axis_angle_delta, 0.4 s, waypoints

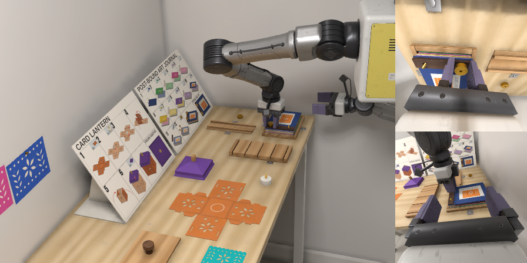R 323 251 950, 21 97 -6, 98 -21 0, 94. L 304 430 870, 0 0 -100, 31 95 0, 28. Base. Camera -1720 342 1937, 86 16 -47, 15 -99 -6

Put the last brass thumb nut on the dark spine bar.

left position: 0.0 0.0 0.2; rotation: 0.01 0.09 -1.00 0.3; gripper: 4.0
base: 0.0 0.0 0.0
